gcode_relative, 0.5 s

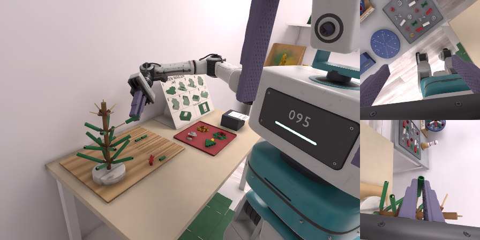R 380 -425 258, 42 82 -38, 53 11 84, 11. L 352 122 502, 0 0 -100, 0 -100 0, 128. Base. Camera 544 249 581, -41 -80 -43, -91 42 8

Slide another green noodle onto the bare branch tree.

T1 G91 G1 X28.1 Y-7.5 Z-17.3 A0.0 B0.0 C0.0 S0.2
